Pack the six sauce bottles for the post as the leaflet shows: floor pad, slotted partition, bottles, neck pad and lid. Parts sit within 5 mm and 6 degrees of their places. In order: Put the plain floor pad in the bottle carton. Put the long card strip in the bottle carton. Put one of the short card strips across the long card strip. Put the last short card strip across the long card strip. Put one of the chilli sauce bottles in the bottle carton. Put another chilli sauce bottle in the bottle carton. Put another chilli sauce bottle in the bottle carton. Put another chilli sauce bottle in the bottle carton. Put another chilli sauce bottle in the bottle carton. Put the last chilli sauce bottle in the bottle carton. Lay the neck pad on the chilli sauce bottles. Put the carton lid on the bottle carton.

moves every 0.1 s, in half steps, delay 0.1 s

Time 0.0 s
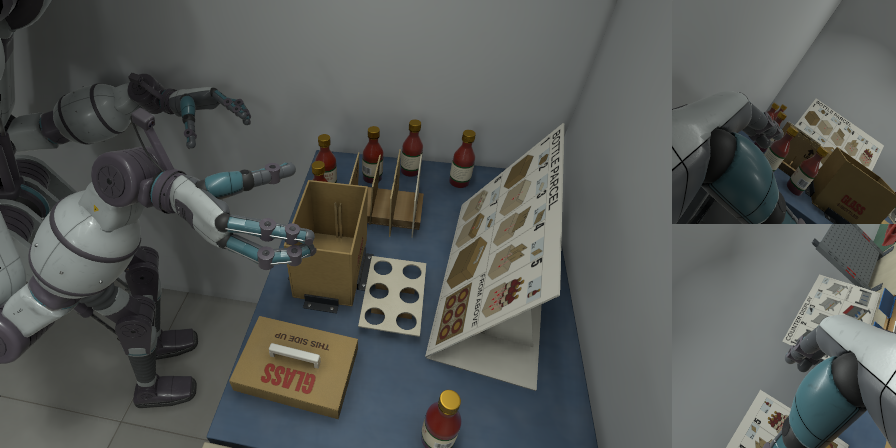C546 R481609365597510523523504403119t521486652i530630654m506630655e340683365 L421659485547528416412523458119t521513652i530370654m506370654e262674505

hold
R509504511495498503500t500503501i500497501m500496500
R523512528488492508500t500507501i500493501m500493500
R534518540481488512500t500510501i500490501m500490500
R535520545480488514500t500511500i500490500m500489500e531484458
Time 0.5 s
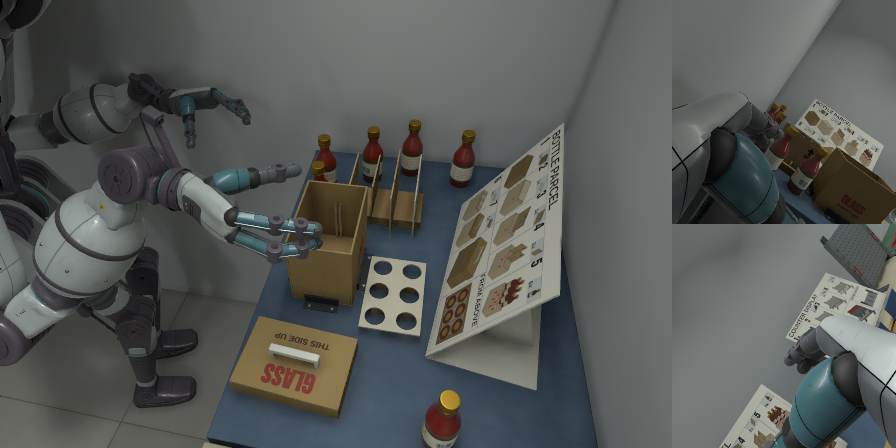C546 R486612371595518527528496404105t522495653i530620655m506621654e343682361 L421659485547528416412523458119t521513652i530370654m506370654e262674505

R535520545480488514500t500510500i500490500m500489500e536482460
R534518546480488514500t500510500i500490500m500489500e539482462
R540520551477486517500t500510500i500490500m500489500e549478460
R546526560474484520500t500511500i500490500m500489500e561474458
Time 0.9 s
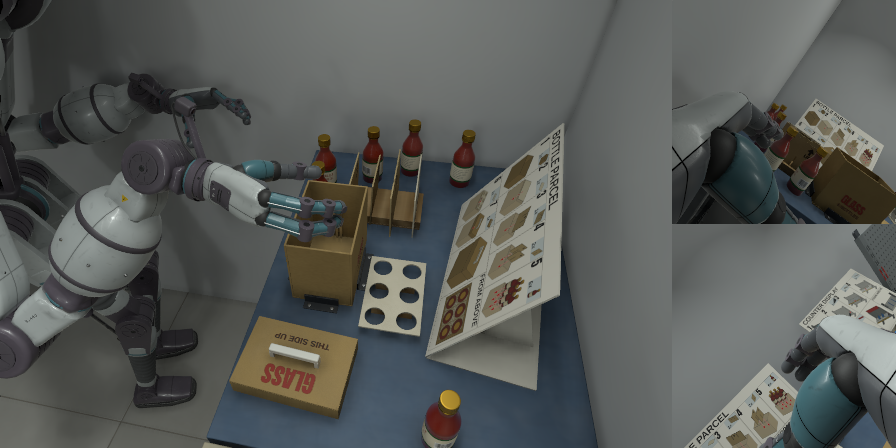C546 R493617382589532531537485409079t521508653i530607655m506607654e352678354 L421659485547528416412523458119t521513652i530370654m506370654e262674505

R552528565470482522500t500511500i500489500m500489500
R554530566470482522500t500511500i500489500m500489500
R555528567470482522500t500510500i500489500m500489500
R554528569470480522500t500509500i500489500m500489500e585466476
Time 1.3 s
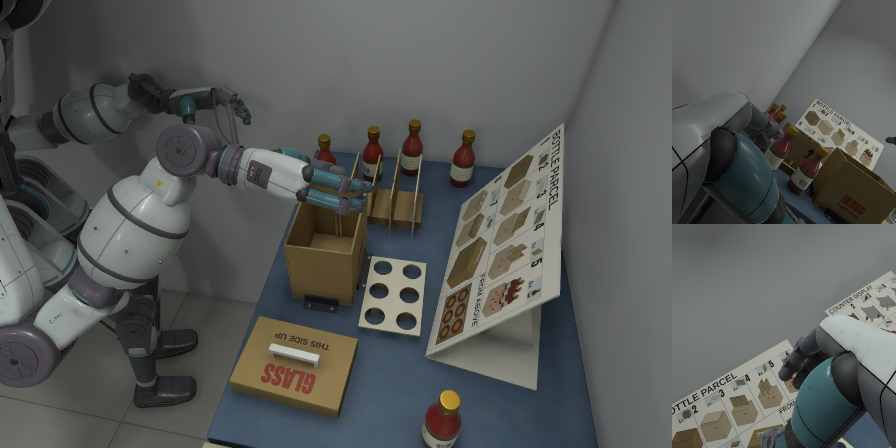C546 R503623394580550532549474417055t521520653i530595655m506595655e367673348 L421659485547528416412523458119t521513652i530370654m506370654e262674505

R552528570470480522500t500509500i500489500m500490500e587464481
R552528568470482522500t500509500i500489500m500490500e587464492
R554528569470482522500t500510500i500493500m500495500
R555528570470480522500t500510500i500494500m500495500
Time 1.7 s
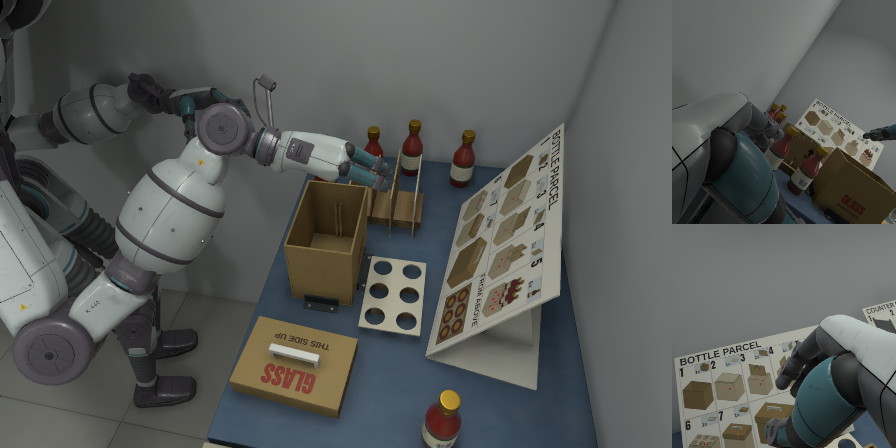C546 R515631410566570528566465433030t521532653i530581655m506583655e385666347 L421659485547528417412523458119t521513652i530370654m506370654e262674505

R555530570470480522500t500499500m500499500
R555528570471482520500t501508498i500491498m500494499
R554528572471482520500t500501500i500499500m500498500e584466535
R554530575470482522500t500503499i500498499e583464539
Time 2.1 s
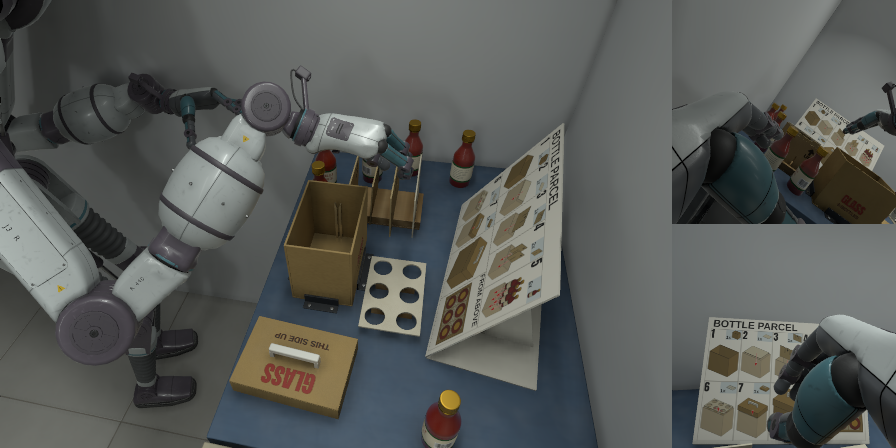C546 R524637423553582521577463448019t522538652i530575654m506578654e403660353 L421659485547528417412523458119t521513652i530370654m506370654e262674505

R552528570471482520500t500510498i500495498m500497499e579464543
R549528568473482519500t499500500i500502500m500499500
R545524558477484517500t500500501i500501500
R537518552481488515500t500496502i500505502
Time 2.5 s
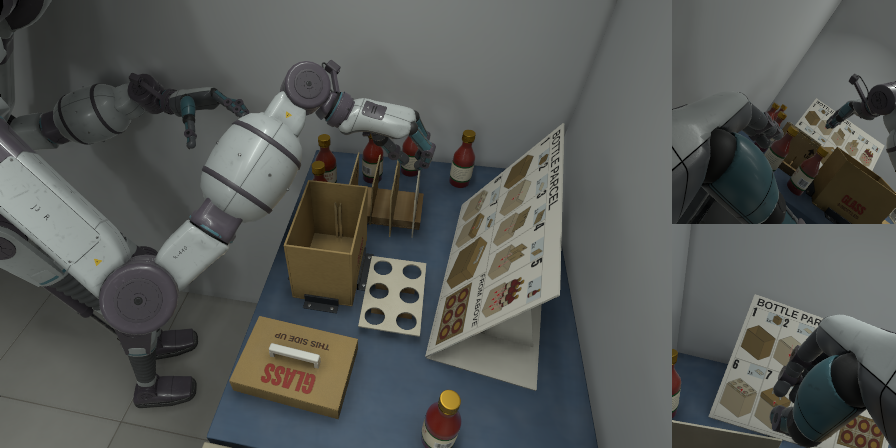C546 R534644436540591508587465465017t521540652i530576654m506577654e417653363 L421659485547528416412523458119t521513652i530370654m506370654e262674505

R532516545484490512500t500498501
R531518543485488511500
R532518542482488511500
R532516542482490511500
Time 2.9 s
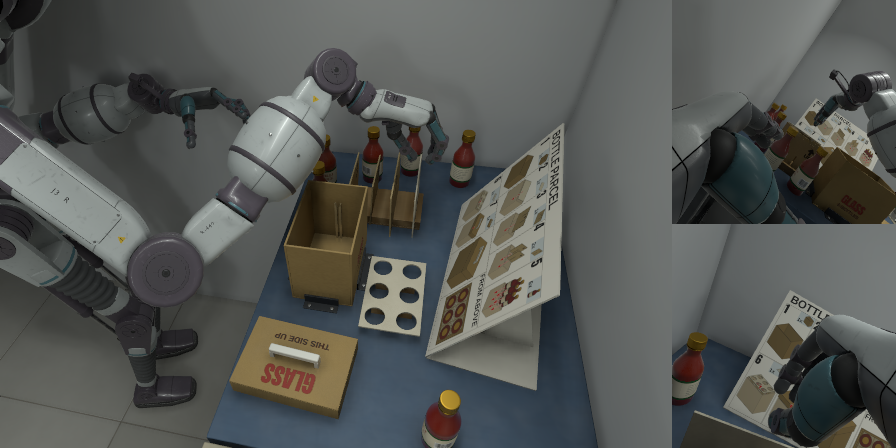C546 R540648444531595499592470477020t521538653i530578655m506578654e426648372 L421659485547528416412523458119t521513652i530370654m506370654e262674505

R523512534488492508500
hold
hold
R498500496
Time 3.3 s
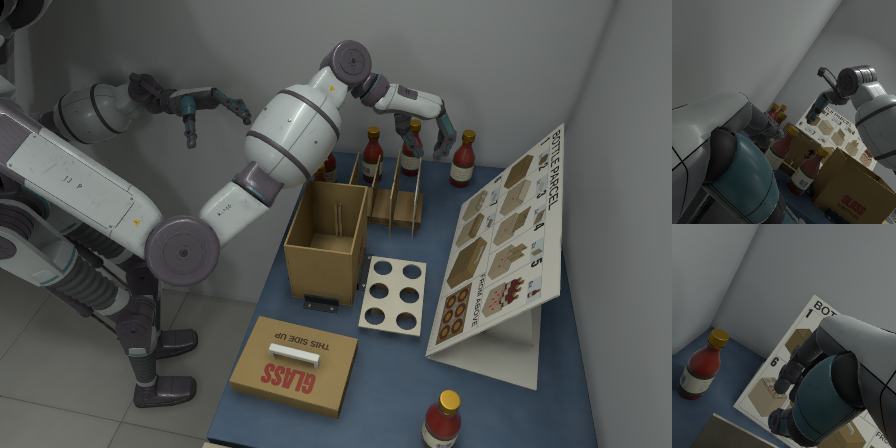C546 R543649449528596494594472482020t521538653i530578655m506578654e430646376 L421659485547528416412523458119t521513652i530370654m506370654e262674505

hold
hold
hold
R501502501
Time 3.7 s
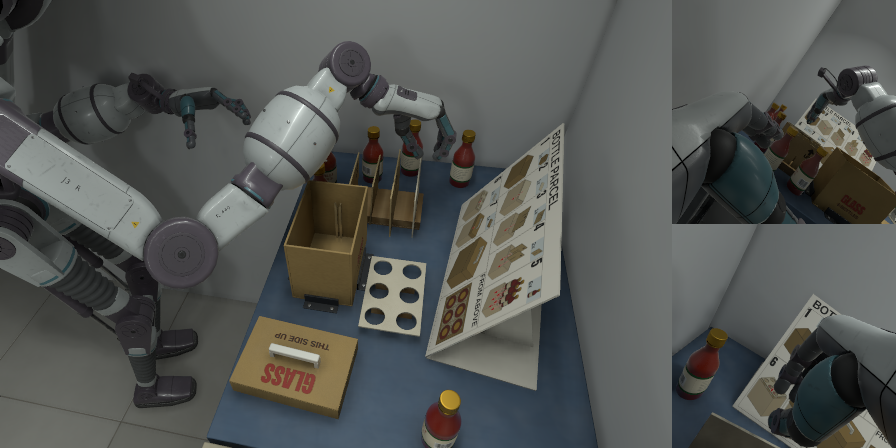C546 R543649449528596495594472481020t521538653i530578655m506578654e429646376 L421659485547528416412523458119t521513652i530370654m506370654e262674505

hold
hold
R500502500500500503500
R494518495502500513500e504494498
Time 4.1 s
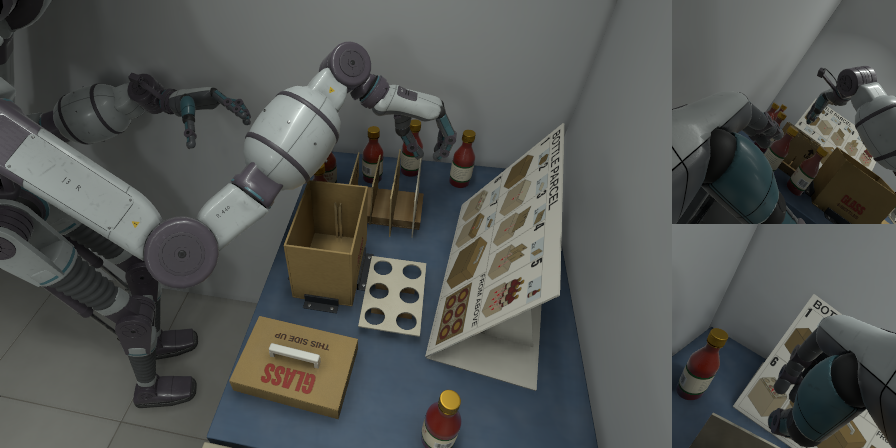C546 R543650449527596495594472481020t521538653i530578655m506578654e429646376 L421659485547528416412523458119t521513652i530370654m506370654e262674505

R489536488504500522500
R488550484505500528500
R489556485506500527500
R492554491504500517500
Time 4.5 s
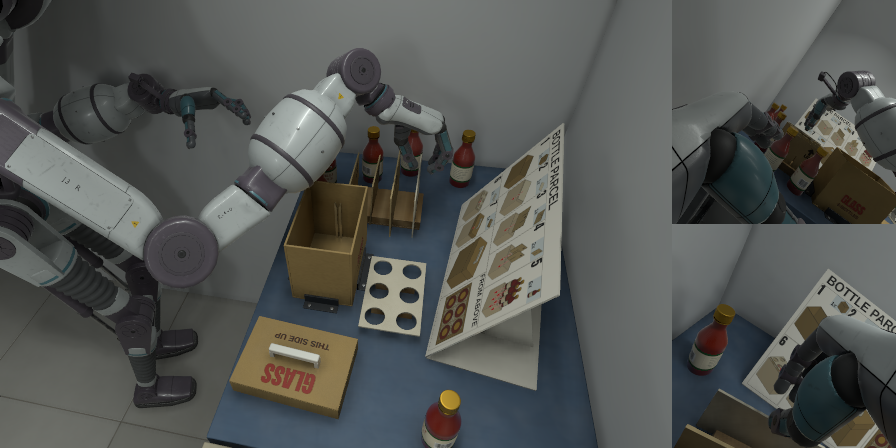C546 R540659446510599498598490481020t521538653i530578655m506578654e429646376 L421659485547528416412523458119t521513652i530370654m506370654e262674505

R496544496
R499526501499500501500
R500508500
hold
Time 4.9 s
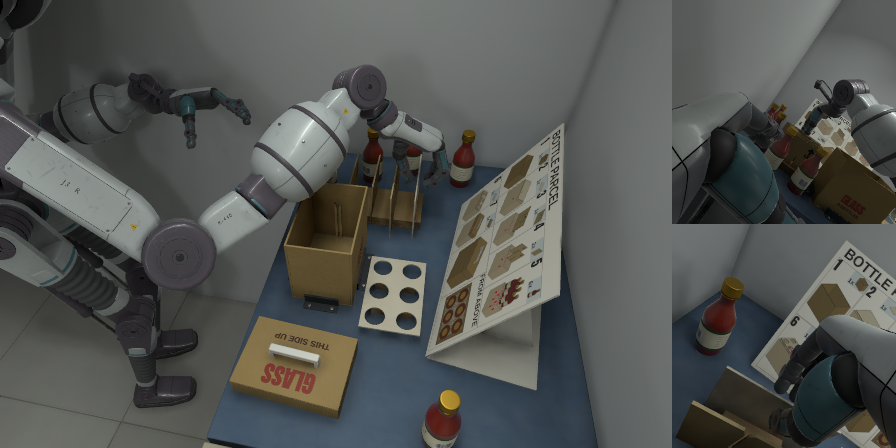C546 R539665446507600498598493481020t521538653i530578655m506578654e428648377 L421659485547528416412523458119t521513652i530370654m506370654e262674505

hold
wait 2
R500498500
hold
hold
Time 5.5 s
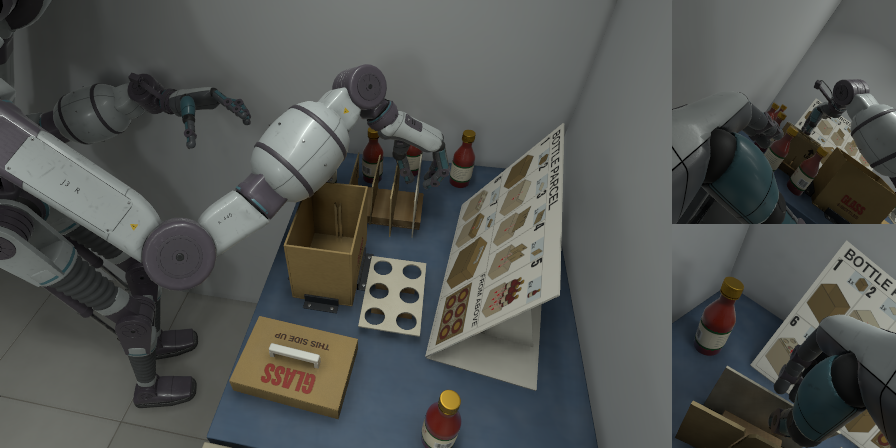C546 R539665446507600498598493481020t521538653i530578655m506578654e428648377 L421659485547528416412523458119t521513652i530370654m506370654e262674505

hold
Rt500503500i500497500m500499500
Rt500506500i500493500m500495500
hold
Rt500505500i500493499m500495500
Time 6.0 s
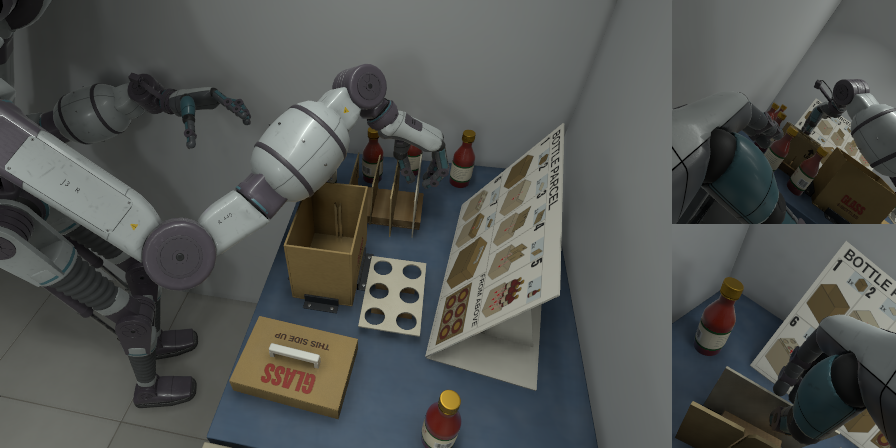C546 R539665446507600498598493481010t521543653i530573655m506574654e428648376 L421659485547528416412523458119t521513652i530370654m506370654e262674505

Rt500505500i500493499m500495500
Rt500505500i500494500m500495500
Rt500505500i500496500m500495500
Rt500500499i500501500m500495500
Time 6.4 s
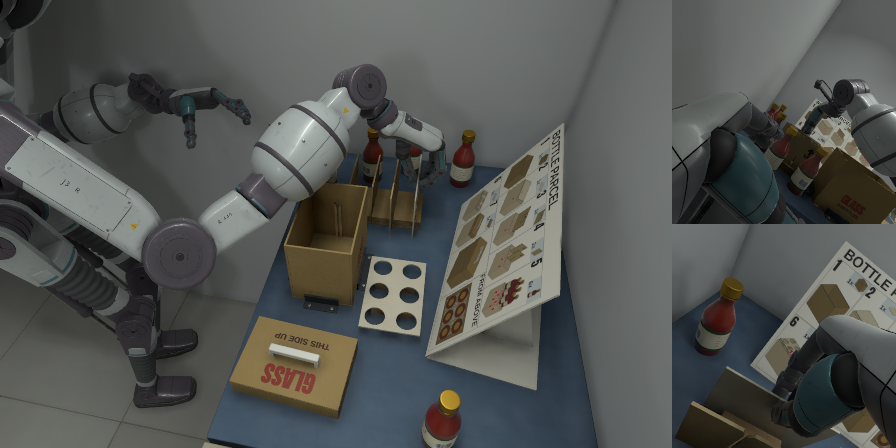C546 R539665446507600498598493481001t522546654i530567655m506568655e428648377 L421659485547528416412523458119t521513652i530370654m506370654e262674505

Rt500505498i500496498m500500499
Rt501510496i500493497m500499498
R500494500t501515495i500490496m500498498
R500468500i499491497
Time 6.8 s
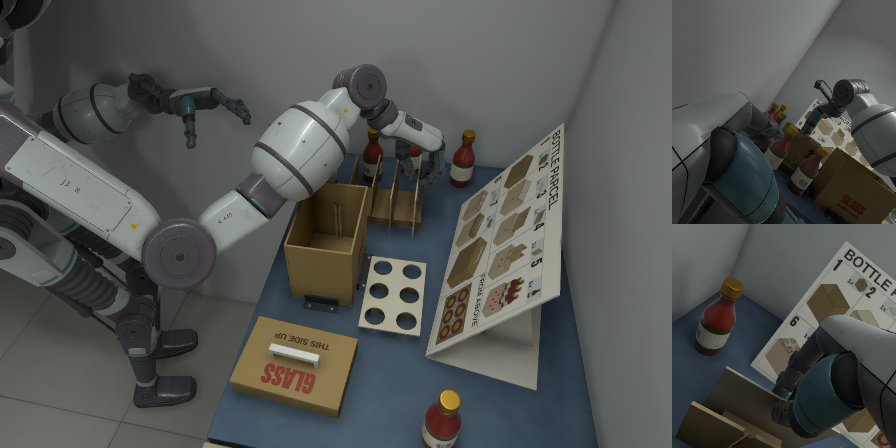C546 R539665445507600498598493481000t522548653i530566654m506568654e428648377 L421659485547528416412523458119t521513652i530370654m506370654e262674505

R498438496t501513496i499491497e518478495
R490416478t501512496e519470479
R480412456500500503500e512472465
R473410436e506474454
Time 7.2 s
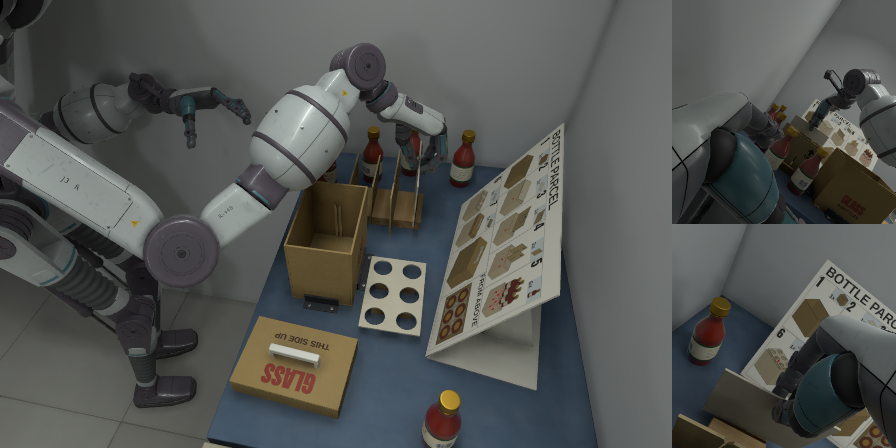C546 R538650441507600498598493481000t521548653i530566655m506568654e431643373 L421659485547528416412523458119t521513652i530370654m506370654e262674505

R469412430502500504500e503474449
R461414426
R456418426500500506500
R446422428500500506500
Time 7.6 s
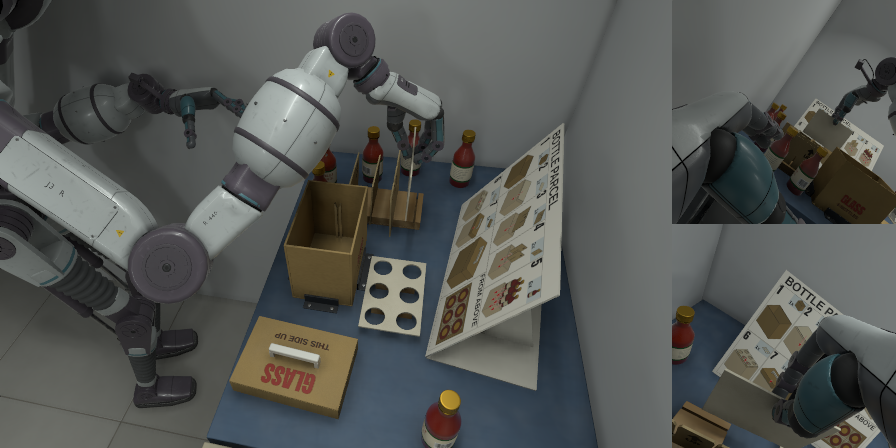C546 R530632426506600499598494481000t521548653i530566655m506568654e431638362 L421659485547528416412523458119t521513652i530370654m506370654e262674505

R439428430500500506500
R428436434500500506500
R416448439500500506500
R403464449500500506500e467480425
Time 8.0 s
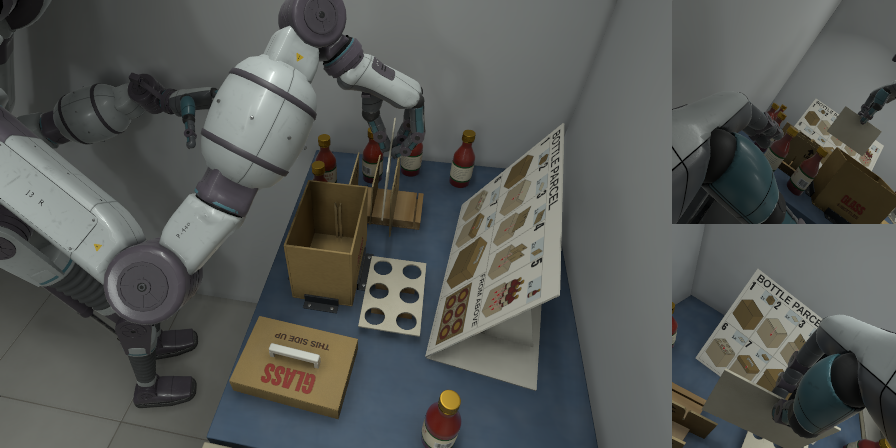C546 R513618412503600500598497481000t521548653i530566655m506568654e427636351 L421659485547528416412523458119t521513652i530370654m506370654e262674505

R395480458500500506500e460458398
R392498471500500506500e453440384
R393516482499500507500e449434388
R410524493e456434405
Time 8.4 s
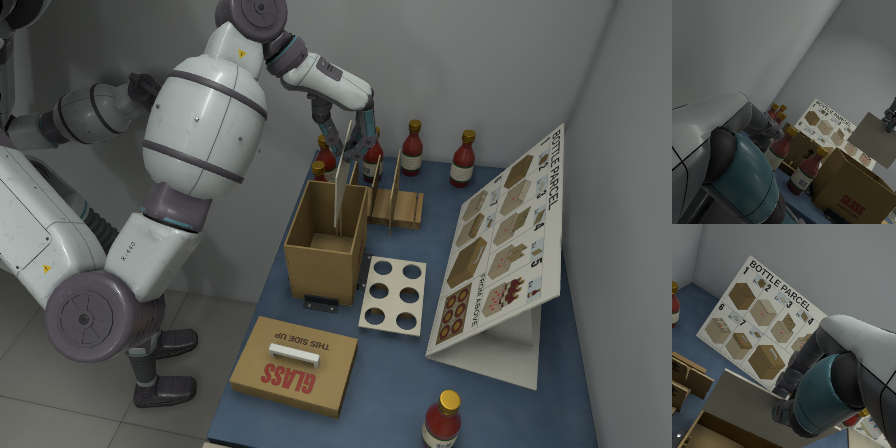C546 R491618406501600499598498480000t521548653i530566655m506568654e417626329 L421659485547528416412523458119t521513652i530370654m506370654e262674505

R432520498502500507500e466440427
R462514501e480464459
hold
hold
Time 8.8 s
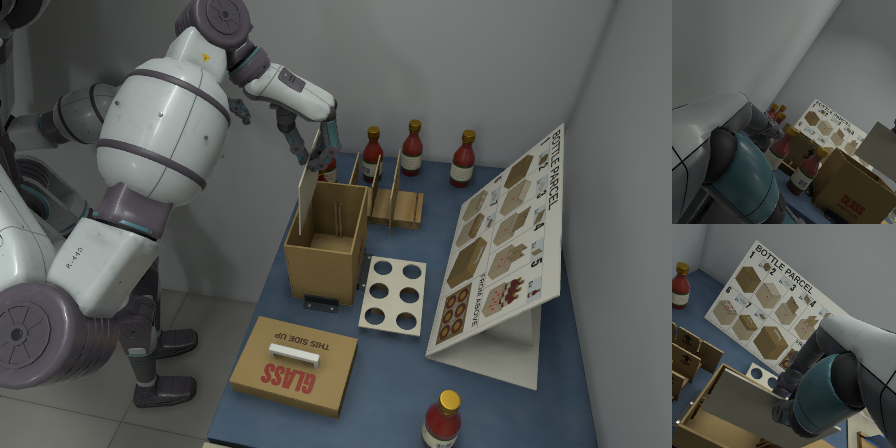C546 R484620406499600500598501480000t521548653i530566655m506568654e412618319 L421659485547528416412523458119t521513652i530370654m506370654e262674505

R501502501
hold
hold
R503528500501504501500e493486486
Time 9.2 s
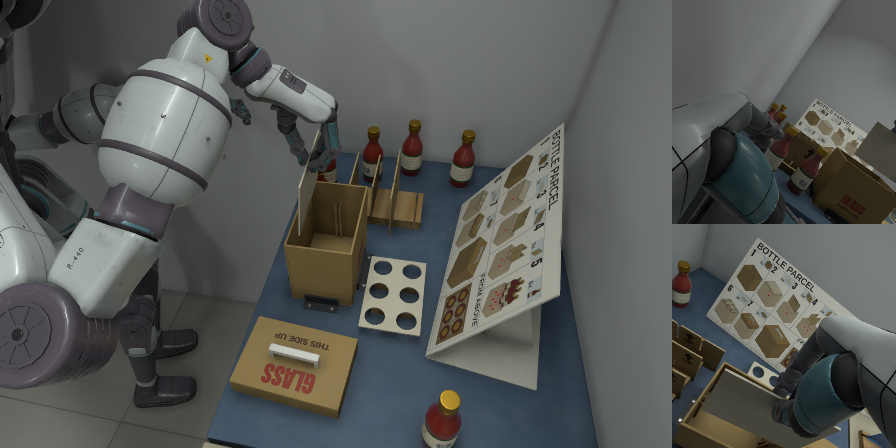C546 R485621406499600500598501480000t521548653i530566655m506568654e412618319 L421659485547528416412523458119t521513652i530370654m506370654e262674505

R507558501502508504500e489488482
R508582499502506515500e488506492
R508588499506502524500e490522505
R508594499506500527500e488528508
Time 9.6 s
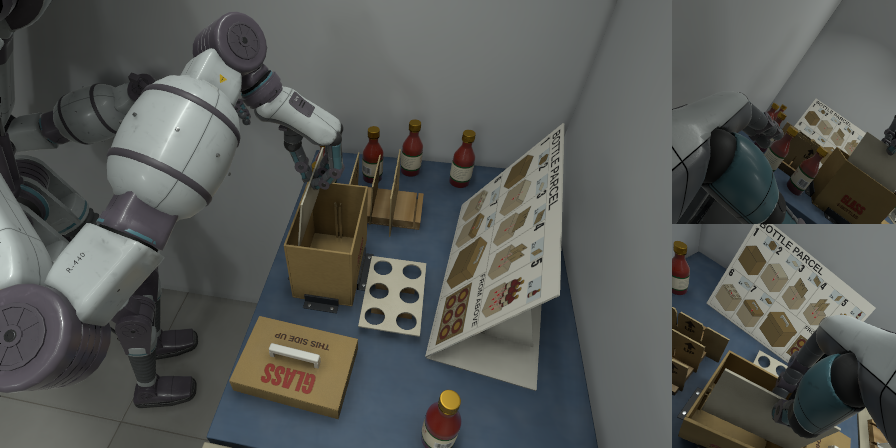C546 R485635407489599502597511477000t521548653i530566655m506568654e410618318 L421659485547528416412523458119t521513652i530370654m506370654e262674505

R507596498504500522500e486528507
R505590497504500517500
R504586498504500514500
R503578500503500508500
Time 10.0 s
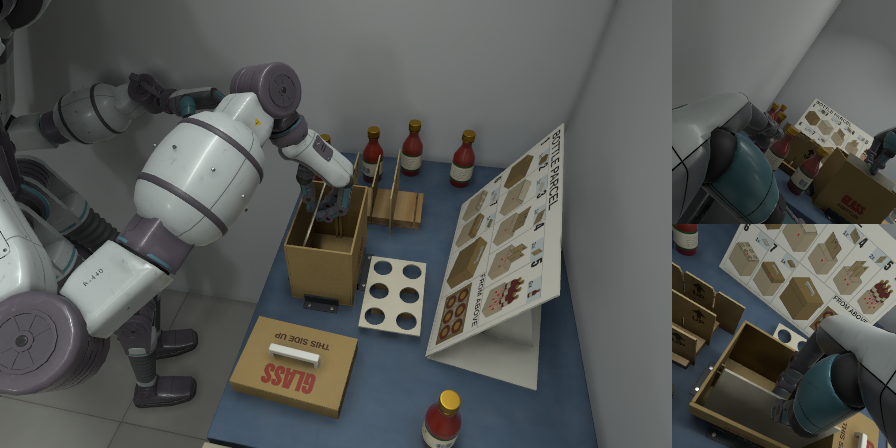C546 R486656407474596505594527478000t521548653i530566655m506568654e408624319 L421659485547528416412523458119t521513652i530370654m506370654e262674505

R501570501502500504500
R500556500
R499540499500500500500
R500522500500500500500
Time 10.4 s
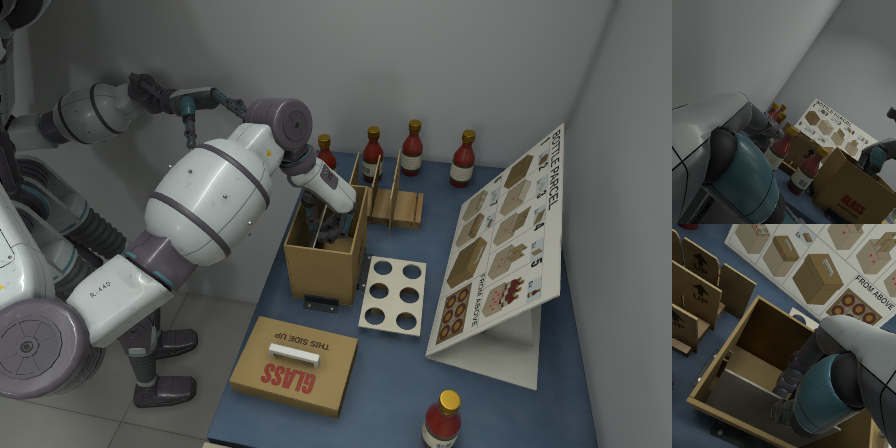C546 R486666407472596506593528478000t521548653i530566655m506568654e405628320 L421659485547528416412523458119t521513652i530370654m506370654e262674505

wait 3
Rt501506498i500495498m500498499
Rt501500500i500499500m500499500
Rt500499500i500501500m500501500
Ri500501500
